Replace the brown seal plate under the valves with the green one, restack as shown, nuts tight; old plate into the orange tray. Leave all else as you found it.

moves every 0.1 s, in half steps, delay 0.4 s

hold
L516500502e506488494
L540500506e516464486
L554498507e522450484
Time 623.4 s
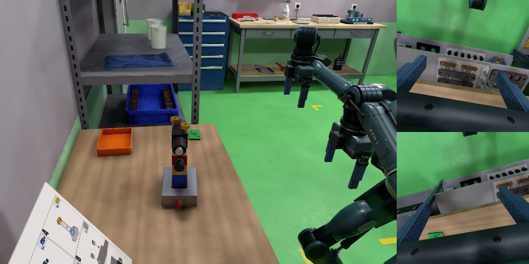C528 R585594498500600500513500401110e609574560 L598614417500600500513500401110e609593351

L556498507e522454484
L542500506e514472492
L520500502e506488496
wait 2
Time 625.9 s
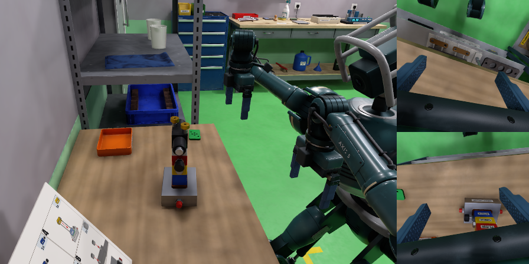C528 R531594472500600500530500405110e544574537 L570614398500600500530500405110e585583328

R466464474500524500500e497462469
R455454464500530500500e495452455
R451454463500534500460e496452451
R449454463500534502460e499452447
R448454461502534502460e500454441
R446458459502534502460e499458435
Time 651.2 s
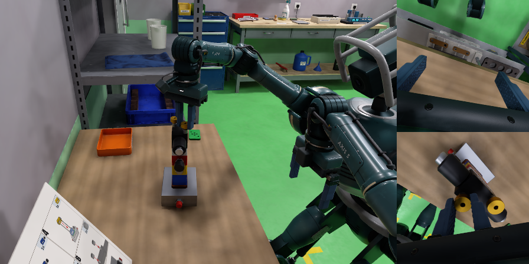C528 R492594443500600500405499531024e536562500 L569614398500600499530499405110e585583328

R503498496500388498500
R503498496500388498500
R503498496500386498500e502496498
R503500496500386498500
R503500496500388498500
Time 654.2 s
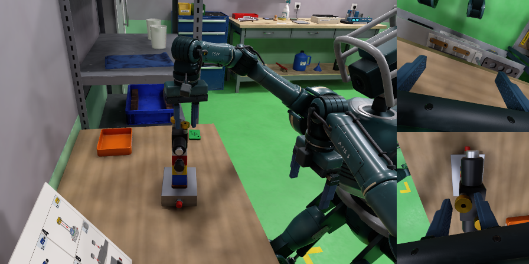C528 R492594443500600500400500495036e536560499 L569614398500600499530500405110e585583328

R500500500500612500500e511484498
R500500500500610500500
R500500500500610502500
R500500500500610502500e513482494
R500498500500610500500
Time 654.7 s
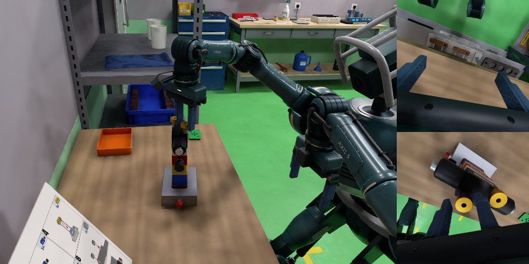C528 R492594443500600500453500588036e539556499 L569614398500600499530500405110e585583328

R500500500500612500500
R500502502500610500500
R500500500500612500500
R500498500500612500500e505492495
R500500500500610500500e498502500
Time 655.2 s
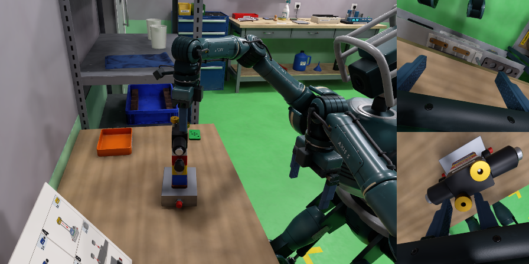C528 R492594443500600500550500587036e542552497 L569614398500600499530500405110e585583328

R500502502500610500500
R500502500500604500464
R500498500500560500500
R500496500500516500500
R502496500500488500500
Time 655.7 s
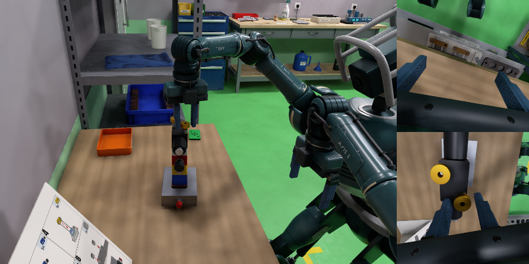C528 R492594443500600500599500512036e543550496 L569614398500600499530500405110e585583328

R502494500500470500500
R502494500500438500500
R502494500500408500500
R502494500500392500500
R500494498500390500500
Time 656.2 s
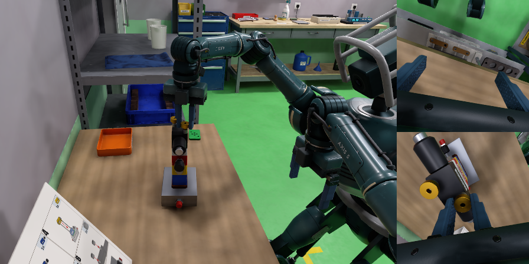C528 R492594443500600500598500482024e544550496 L569614398500600499530500405110e585583328

R500494498500390500500
R500494498500388500500
R500494498500388500500
R500494498500388500500
R500494498500390500500e494508499
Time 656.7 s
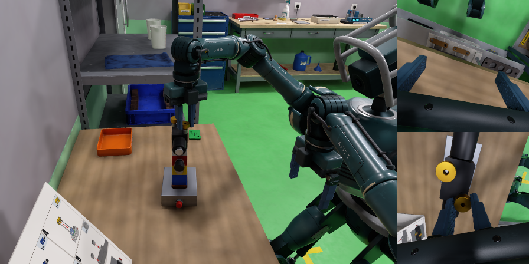C528 R492594443500600500577500564024e540554498 L569614398500600499530499405110e585583328

R500494498500388500500
R500494498500390500500
R501494496500390500500
R501494496500388500500
R501494496500388500500
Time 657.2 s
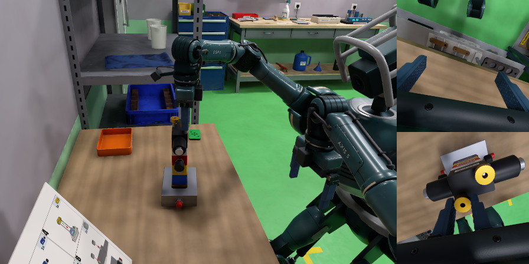C528 R492594443500600500485500599024e538558500 L569614398500600499530499405110e585583328

R501494496500388500500e494506497
R501494496500390500500
R501494496500390500500
R501494496500388500500
R501494496500388500500
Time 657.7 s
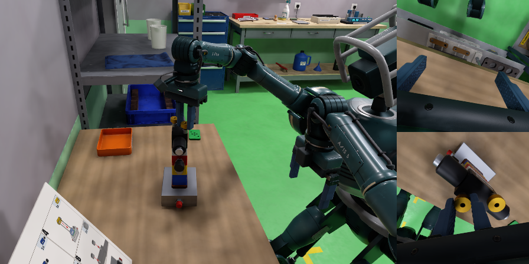C528 R492594443500600500408500539024e535562500 L569614398500600499530499405110e585583328

R503494496500388500500
R503494496500388498500e505492495
R503494496500388498500
R503494496500388500500
R503494496500388500500e501496496
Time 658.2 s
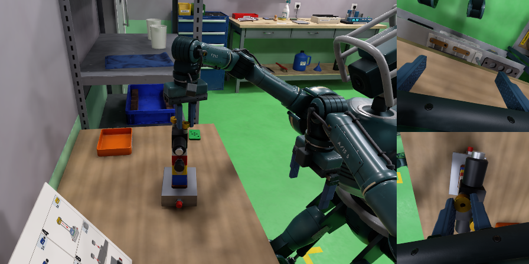C528 R492594443499600500425499434024e533565500 L569614398500600499530499405110e585583328

R500500498502390498500e505490495
R500500500502398498500
R500496500500434500500
R500492500
R500494500500496500500
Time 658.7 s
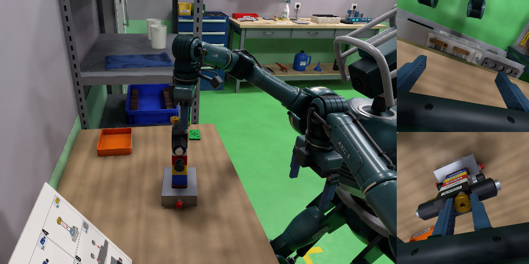C528 R492593443500600500518500402024e534564500 L569614398500600499530500405110e585583328

hold
R500500500
hold
hold
hold
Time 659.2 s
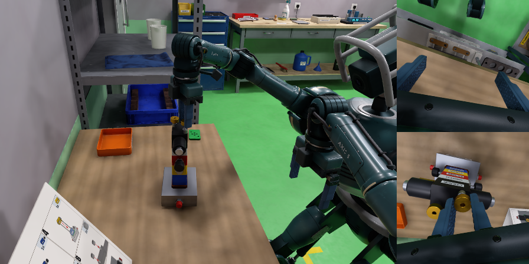C528 R492592443500600500546500411024e534564499 L569614398500600499530500405110e585583328

R502472498500506500500
R508448499500512500500
R529446497500518500500e519466493
R552464494500524500500e522468514
R572492494500530500500e519478534
R580522493500534500500e512492547
R578548493500534498500e506502548
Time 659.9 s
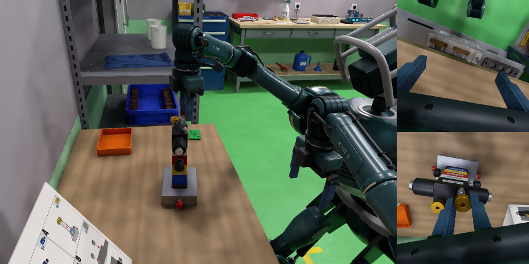C528 R496583442500600500536500407024e536560497 L569614398500600499530500405110e585583328

R572566492498536498500e503508543
R560580494498538498500e500514536
R549588496498538498500e497518530
R541592497500536500500e494518521
R535594498500536500500e491520515
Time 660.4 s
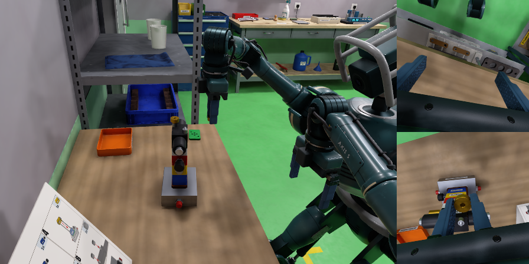C528 R516594440499600500505500400024e540557508 L569614398500600500530500405110e585583328

R529598497500538498500e490520511
R523600498498538498500
R518598499498536500500
R514598500500536500500
R510596500500536500500e484524487
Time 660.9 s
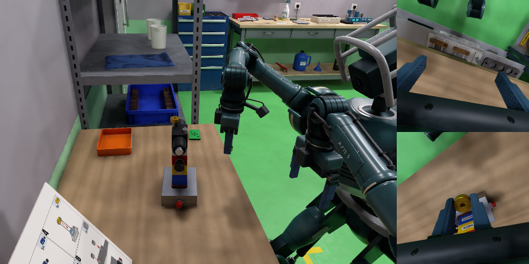C528 R524617439500600501474500403024e538562513 L569614398500600500530500405110e585583328

R508598499500536500500e484522485
R506590499500532500500
R504580501498524500500
R502558500498514500500
R500534500
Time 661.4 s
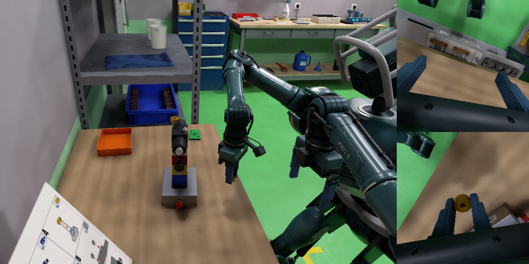C528 R528643439500600500444500417024e534569511 L569614398500600499530500405110e585583328

R500514500
hold
hold
R500502500
R500504500
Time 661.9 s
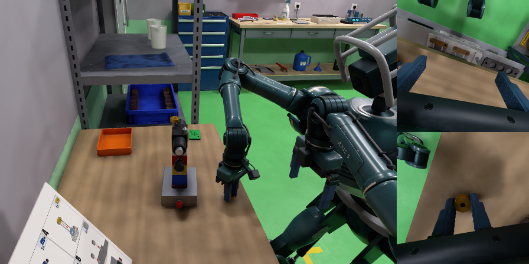C528 R528657439500600500434500425024e531575509 L569614398500600499530500405110e585583328

R500506500
hold
hold
R500504500
R500502500500500500514
R500502500500500500512
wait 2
R500494500
R498470500500504500500
R498444500500508500500
